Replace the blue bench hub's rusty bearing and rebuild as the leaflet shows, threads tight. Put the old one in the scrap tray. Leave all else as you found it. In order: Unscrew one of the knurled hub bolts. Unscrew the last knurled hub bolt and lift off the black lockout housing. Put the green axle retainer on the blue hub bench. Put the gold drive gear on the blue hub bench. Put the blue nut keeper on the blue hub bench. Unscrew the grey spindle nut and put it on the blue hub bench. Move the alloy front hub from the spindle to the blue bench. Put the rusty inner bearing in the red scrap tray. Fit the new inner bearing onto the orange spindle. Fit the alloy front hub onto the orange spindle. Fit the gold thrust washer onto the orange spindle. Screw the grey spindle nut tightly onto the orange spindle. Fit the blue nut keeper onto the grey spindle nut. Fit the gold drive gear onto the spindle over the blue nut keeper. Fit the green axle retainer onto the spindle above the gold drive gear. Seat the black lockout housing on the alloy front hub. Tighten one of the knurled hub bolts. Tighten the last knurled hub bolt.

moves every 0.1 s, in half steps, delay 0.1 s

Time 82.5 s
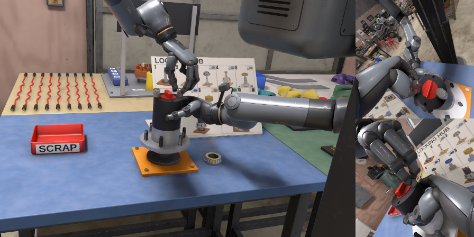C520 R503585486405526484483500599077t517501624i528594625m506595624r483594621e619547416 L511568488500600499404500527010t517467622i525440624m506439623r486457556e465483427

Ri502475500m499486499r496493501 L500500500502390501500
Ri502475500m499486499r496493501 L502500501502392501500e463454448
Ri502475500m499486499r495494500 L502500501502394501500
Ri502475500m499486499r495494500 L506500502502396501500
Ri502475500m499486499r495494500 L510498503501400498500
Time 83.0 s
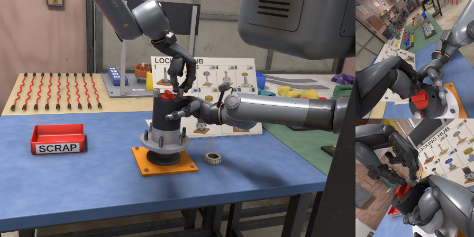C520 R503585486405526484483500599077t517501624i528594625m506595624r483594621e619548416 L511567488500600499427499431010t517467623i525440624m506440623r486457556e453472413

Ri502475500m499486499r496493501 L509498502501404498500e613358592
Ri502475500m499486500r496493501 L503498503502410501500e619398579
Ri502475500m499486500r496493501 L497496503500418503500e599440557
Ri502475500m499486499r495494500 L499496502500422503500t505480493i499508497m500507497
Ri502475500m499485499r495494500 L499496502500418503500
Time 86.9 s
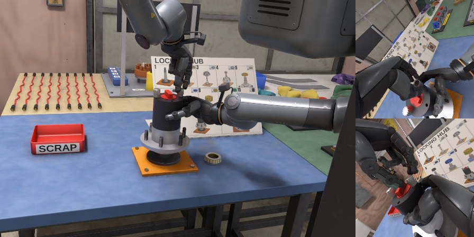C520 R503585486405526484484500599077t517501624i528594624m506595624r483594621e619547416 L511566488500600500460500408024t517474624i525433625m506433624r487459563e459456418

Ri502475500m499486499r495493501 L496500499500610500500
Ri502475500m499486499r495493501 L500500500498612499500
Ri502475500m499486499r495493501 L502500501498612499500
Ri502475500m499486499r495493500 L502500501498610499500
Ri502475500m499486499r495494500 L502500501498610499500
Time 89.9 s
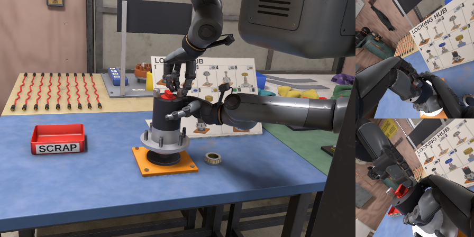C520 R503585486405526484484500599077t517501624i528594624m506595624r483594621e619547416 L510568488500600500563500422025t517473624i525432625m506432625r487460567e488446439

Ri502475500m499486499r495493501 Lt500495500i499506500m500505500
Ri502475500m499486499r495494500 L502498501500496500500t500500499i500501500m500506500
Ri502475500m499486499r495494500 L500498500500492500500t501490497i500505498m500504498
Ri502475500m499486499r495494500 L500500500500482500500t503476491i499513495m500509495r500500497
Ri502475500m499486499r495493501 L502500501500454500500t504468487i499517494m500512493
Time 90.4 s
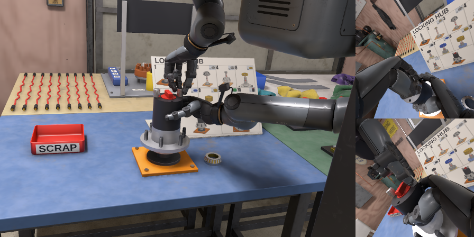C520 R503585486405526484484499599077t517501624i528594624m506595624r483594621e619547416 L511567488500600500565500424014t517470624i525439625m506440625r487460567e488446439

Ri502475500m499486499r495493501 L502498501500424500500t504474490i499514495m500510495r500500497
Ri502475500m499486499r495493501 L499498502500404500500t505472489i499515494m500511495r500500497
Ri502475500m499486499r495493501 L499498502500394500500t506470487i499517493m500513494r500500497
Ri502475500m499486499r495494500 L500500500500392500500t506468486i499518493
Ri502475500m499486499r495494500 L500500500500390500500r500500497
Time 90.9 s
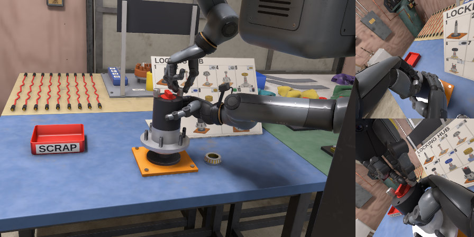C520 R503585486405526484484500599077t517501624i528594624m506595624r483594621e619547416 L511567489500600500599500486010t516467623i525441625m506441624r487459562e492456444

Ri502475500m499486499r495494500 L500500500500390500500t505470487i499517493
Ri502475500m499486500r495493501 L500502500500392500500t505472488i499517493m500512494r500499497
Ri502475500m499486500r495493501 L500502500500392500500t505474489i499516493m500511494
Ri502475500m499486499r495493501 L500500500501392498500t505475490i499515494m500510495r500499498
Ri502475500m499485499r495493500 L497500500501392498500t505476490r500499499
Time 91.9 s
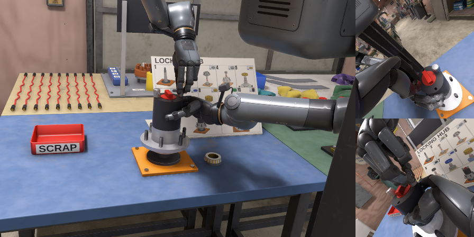C520 R503585486405526484483500599077t517501624i528594624m506595624r483594621e619547416 L511568489499600499463501593010t516467623i525440625m506441624r486457556e482482441

Ri502475500m499486499r495493501 L498500499503390500500
Ri502475500m499486499r495494500 L498500499502390501500e420484430
Ri502475500m499486499r495494500 L500500497501392498500t504476490
Ri502475500m499486499r495494500 L501500498503392500500
Ri502475500m499486499r495493501 L501500498502390501500
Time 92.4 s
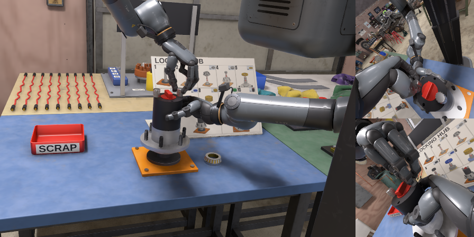C520 R503585486405526484484500599077t517501624i528594624m506595624r483594621e619547416 L511568488500600499401500515010t517467623i525440625m506441624r486457556e461481424

Ri502475500m499486499r495493501 L501500498502392501500
Ri502475500m499486499r495493501 L503500500503392500500t504474490i499516494
Ri502475500m499485499r495493501 L507500501503392500500
Ri502475500m499485499r495493500 L510500501503394500500t505474489
Ri502475500m499485499r495494500 L509498502501398498500e628360600
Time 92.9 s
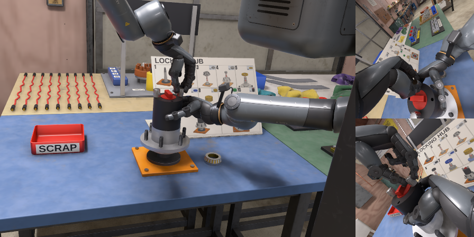C520 R503585486405526484484499599077t517502624i528594624m506595624r483594621e619547416 L511568488500600499437499422010t516467623i525440625m506441624r486457556e456464416

Ri502475500m499486499r495494500 L503496503502408501500e620408575
Ri502475500m499486500r495493501 L500496500499416504500e595448551
Rt503541495i502475500m499486499r495493501 L501496498500418503500
Ri502475500m499486499r495493501 L500496500500412503500
Ri502475500m499485499r495493501 L503498503500406503500e560502532
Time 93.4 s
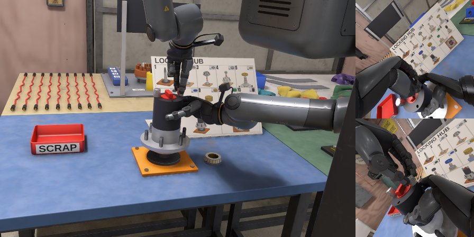C520 R503585486405526484483500599077t517502624i528594624m506595624r483594621e619547416 L511567489502600499512499401010t516467623i525441625m506441624r486457556e483441434

Ri502475500m499485499r495493500 L505498504500398503500e503542521
Ri502475500m499485499r495494500 L502496501499394502500e463576513
Ri502475500m499485499r495494500 L497496497499402502500e468580513
Ri502475500m499485499r495493501 L500496497499416502500
Ri502475500m499485499r495493501 L504498498499450502500
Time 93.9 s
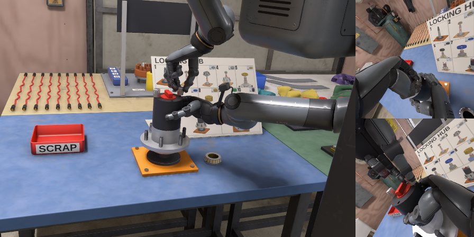C520 R503585486405526484483500599077t517502624i528595624m506595624r483594621e619547416 L511567489501600500591500459010t517467623i525441625m506441624r486457556e484453440

Ri502475500m499485499r495493501 Lt505474490m500509496
Ri502475500m499485499r495493500 Lt504477492i499514495m500507497
Ri502475500m499485499r495494500 Lt503482494i499512495m500505498
Ri502475500m499485499r495493500 Lt503483494
Ri502475500m499485499r495493501
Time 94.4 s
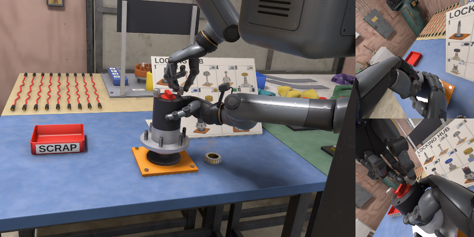C520 R503585486405526484483500599077t517502624i528594624m506595624r483594621e619547416 L511567489500600500598500480010t517467623i525440625m506441624r486457556e485457441

Ri502475500m499485499r495493501 L503500500
Ri502475500m499485499r495493501 L503504500t503481493i499513495m500506497
Ri502475500m499485499r495493501 L500506500t503479493i499514495m500507497
Ri502475500m499485499r495493501
Ri502475500m499485499r495494500 Lt504479492
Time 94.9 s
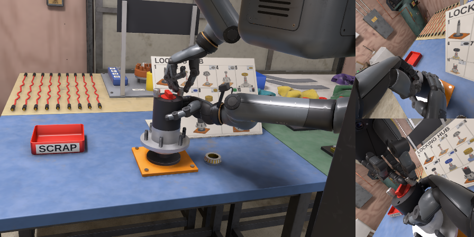C520 R503585486405526484483500599077t517502624i528595624m506595624r483594621e619547416 L511567489500600500598500479010t517467623i525440625m506441624r486457556e486457441

Ri502475500m499485499r495494500
Ri502475500m499485499r495494500
Ri502475500m499485499r495493501 Lt502489497i499507498m500504499
R500498500i502475500m499485499r495493501 Lt499500500i500501500m500501500
R500496500i502475500m499485499r495493501 L502494501t500501500i500499500m500499500
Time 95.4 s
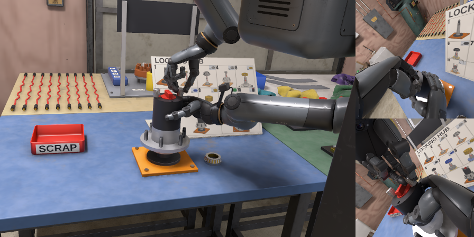C520 R503585486405526484484500599077t517502624i528595624m506595624r483594621e619547416 L511567489500600500598500479010t517467623i525439625m506441624r486457556e485457441

R500492500i502475500m499485499r495493501 L502486501t500502500i500499500m500498500
R500490500i502475500m499485499r495494500 L498476499t500501500i500498500m500498500
R500486500i502475500m499485500r495494500 L492470494500502500500t500502500i500497500m500497500e493472489
R500484500i502475500m499485500r495494500 L477472484500508500500t500508500i501491500m500492500r500501504
R500484500t506541496i502475500m499485500r495493501 L455480470500518500500t500513500i501487500m500486500r500501505
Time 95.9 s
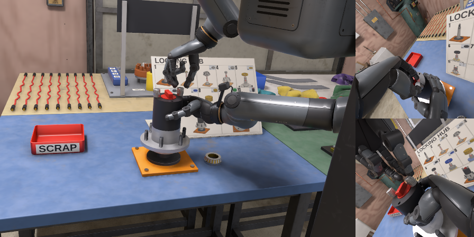C520 R503585486405527484484500599077t516501624i528594625m506595624r483595621e618547415 L511564489500600500598500479016t517470623i525437625m506438624r486457556e484453440

R502484501t508541496i502476500m499485499r495493501 L435484459500528500500i501488500m500487500r500501505e433474446
R500482500i502476500m499485499r495493501 L423486449500534500500r500501506e404494422
Rt505543495i498475500m500486499 L417488443500534500500t500503500r500501505e389516399
R501484498 L417486443500534500500r500501504e393524379
R501482498 L427486447500532500500e412526374
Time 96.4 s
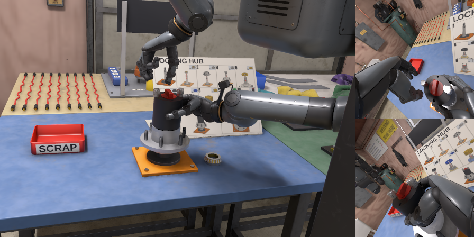C520 R503584486405527484484501599077t513501623i528593625m506595625r483595621e618547414 L495559479500600500590500457042t517482623i526423625m506424624r487459563e464450422

R503482500 L441488455500526500500r500500501e436528384
R503482500 L456490468502520501500r500500501e459524408
L473494480502512501500e478514439
R504482501r500494500 L486496488500506500500e492508469
R504484501 Le498504490
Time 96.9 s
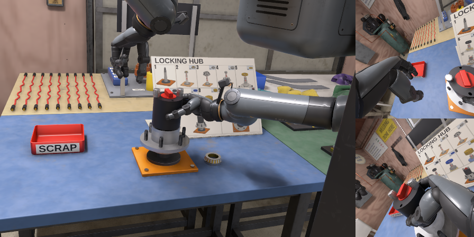C520 R502582486405526484484502599077t510501623i528593625m506595625r483595621e618547413 L477556468500600500577500436044t517484623i526423625m506423624r487460567e448456395

R504494498
hold
hold
hold
hold
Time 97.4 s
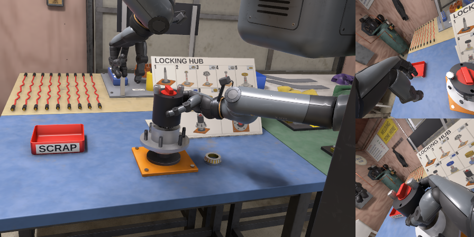C520 R502581486405526484484500599077t511501623i528593625m506595625r483595621e618546413 L477556468500600500576500435044t517484623i526423625m506423624r487460567e448456393

hold
hold
Rt507543495 L501498496
hold
hold
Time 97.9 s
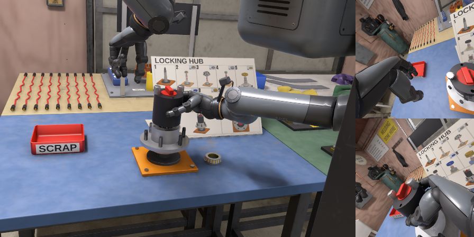C520 R502581486405526484484500599077t510501623i528593625m506595625r483596621e618547413 L477556467500600500576500435044t517484623i526423625m506423624r487460567e448456393

L503498497
hold
R503492500
R503486500
R503480500
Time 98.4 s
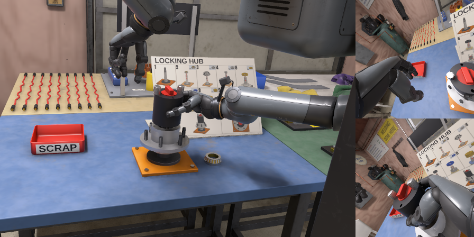C520 R503580486405526484483500599077t509501623i528593625m506595625r483596621e618546413 L477555467500600500576500435044t517484623i526423625m506423624r487460567e448456393

R503464500
R501450498e500496484
R503430500e503496487
R503422500e505496488
R503420500e504498493
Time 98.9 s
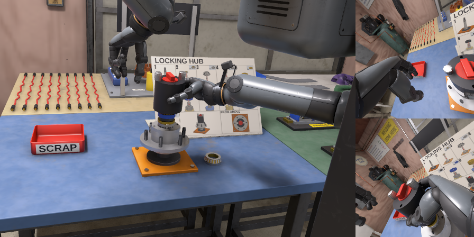C520 R503568486405526484484500599077t509501623i528593625m506595625r483596621e618546410 L477555467500600500576499435044t517484623i526423625m506423624r487460567e448456393

R504424498e508498499
R519432503e519498503
R538442508e533498507 L501500498
R564460514
R586474522
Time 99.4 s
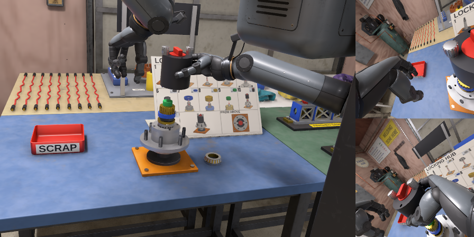C520 R508552487405526484484500599077t509501623i528593625m506595625r483596621e622545409 L476556467500600500576499435044t517484623i526423625m506423624r487460567e448456393

R599482525 L512500505
R600482527 L521504510
R599482525 L533512520
R597482524 L548518530
R596482526 L563524540e527522583
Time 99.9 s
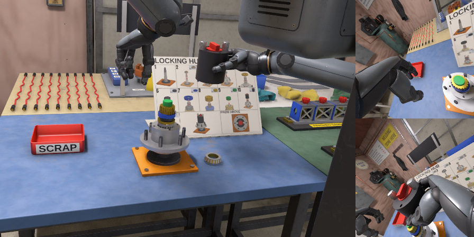C520 R535548494405526484484500599077t509501623i528593625m506595625r483596621e648538416 L482558471500600500576499435044t517484623i526423625m506423624r487460567e448458398

R596482526 L574528549e536530591
R599482525 L577528551e542532587
R599484525 L571528544
R597482524 L549536528
R596484523 L525546513
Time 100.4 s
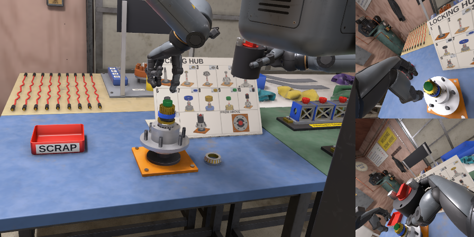C520 R562545502405526484484500599077t509501623i528593625m506595625r483596621e674514426 L501566484500600499576500435044t517483623i526423625m506423624r487460567e458466420

R594482522e542388530 L507544504
R593484523e528396526 L500538497e509522511
R589486522 L498528496
R581484521t510542496i498476499r501492501e506446502 L498518499
R568488518e501490477 L500510497
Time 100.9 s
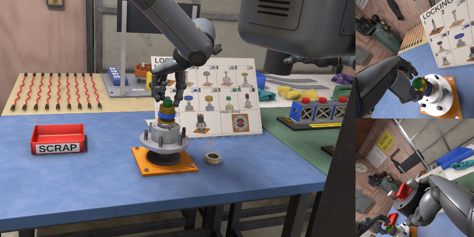C520 R587541509405526484484500599077t509501623i528593625m506595625r483596621e684484435 L503576485500600500576500435044t517483623i526423625m506423624r487460567e462474425

R555490512e499510467 L501502496
R537492505e498510477
R522494502e497516482
Re499506492
R503496500500500500500
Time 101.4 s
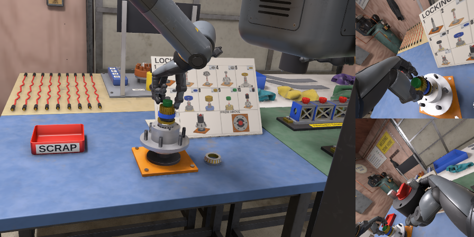C520 R597540511405526484484500599077t511501623i528593625m506595625r483595621e684484429 L503577485500600500576500435044t517484623i526423625m506423624r487460567e462475425

Rt507543495r500494501
hold
hold
R500494497
R500492497
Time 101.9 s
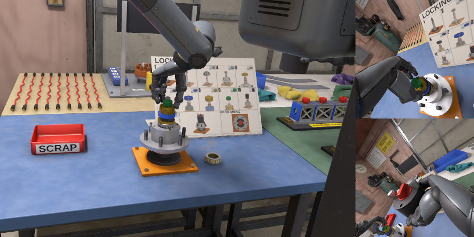C520 R598540512405526484484500599077t510501623i528593625m506595625r483596621e684484429 L503577485500600500576500435044t517483623i526423625m506423624r487460567e462475425

R500492497 L497500497
hold
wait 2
Lt500495500i499506499m500505500
hold
Lt500495500i499506500
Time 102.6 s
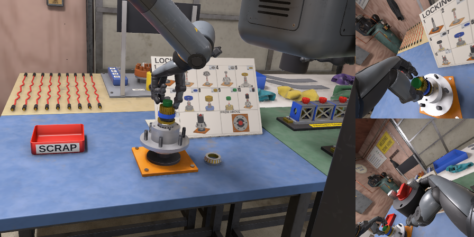C520 R598540512405526484484500599077t510501623i528593625m506595625r483596621e684483429 L503577485500600500576500435042t517483624i526424625m506424624r487460567e462475425

Lt500496500i500504500m500505500
Lt500496500i500504500m500505500
Lt500496500i499505500
Lt500496500i500505500m500499500
Lt500496500i500505500
